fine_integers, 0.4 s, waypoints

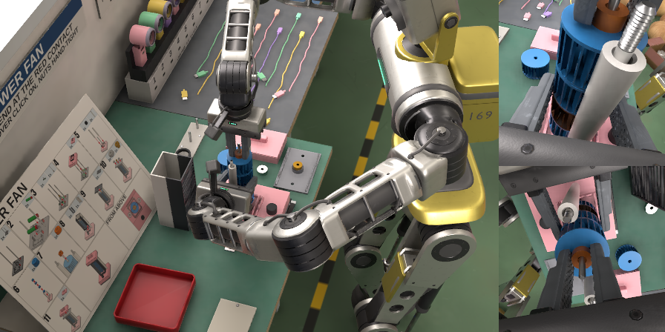R 402 5 225, 0 0 -100, 93 -38 0, 19. L 405 12 143, -36 -84 -40, -92 39 0, 54. Base. Camera 413 1163 1459, -2 -67 -74, -100 7 -4
40180,548,22506,26053,17490,-2,1859,40497,1195,14347,11384,-17227,7480,5362,0,0,0

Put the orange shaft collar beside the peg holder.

40261,750,24506,26122,17512,77,7,40493,1328,12771,11551,-17476,7402,4900,-35,-2,-1
